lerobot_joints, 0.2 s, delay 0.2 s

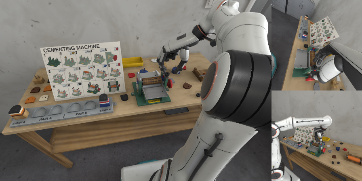R joints 31 6 90 2 107 -132, 517 -125 192, 0 -1 -100, 43 90 -1, 37, tips 21 37 177, 33 95 178, 9 96 178, -14 57 94, -30 56 84. Torso joints 320. Base. Head -10 46. Camera 21 142 588, 69 -12 -72, -17 -99 0
{"j1.pos": 31.1, "j2.pos": 5.8, "j3.pos": 90.2, "j4.pos": 2.4, "j5.pos": 106.8, "j6.pos": -132.1, "grip.pos": 27, "thumb_x.pos": 21.4, "thumb_y.pos": 37.3, "thumb_z.pos": 176.6, "index_x.pos": 33.4, "index_y.pos": 95.2, "index_z.pos": 177.8, "middle_x.pos": 9.0, "middle_y.pos": 95.7, "middle_z.pos": 177.6, "ring_x.pos": -13.7, "ring_y.pos": 57.0, "ring_z.pos": 93.5, "little_x.pos": -29.9, "little_y.pos": 55.9, "little_z.pos": 84.3, "t1.pos": 320.4, "forward.pos": 0.0, "left.pos": 0.0, "turn_left.pos": 0.0, "pan.pos": -9.7, "tilt.pos": 45.8}

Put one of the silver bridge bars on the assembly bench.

{"j1.pos": 18.3, "j2.pos": 9.3, "j3.pos": 85.2, "j4.pos": -0.3, "j5.pos": 112.6, "j6.pos": -137.5, "grip.pos": 27, "thumb_x.pos": 21.8, "thumb_y.pos": 37.2, "thumb_z.pos": 176.1, "index_x.pos": 33.2, "index_y.pos": 95.3, "index_z.pos": 177.8, "middle_x.pos": 8.9, "middle_y.pos": 96.2, "middle_z.pos": 177.9, "ring_x.pos": -13.8, "ring_y.pos": 56.7, "ring_z.pos": 93.1, "little_x.pos": -30.1, "little_y.pos": 56.0, "little_z.pos": 83.9, "t1.pos": 320.4, "forward.pos": -0.2, "left.pos": 0.2, "turn_left.pos": 0.0, "pan.pos": -9.6, "tilt.pos": 45.8}
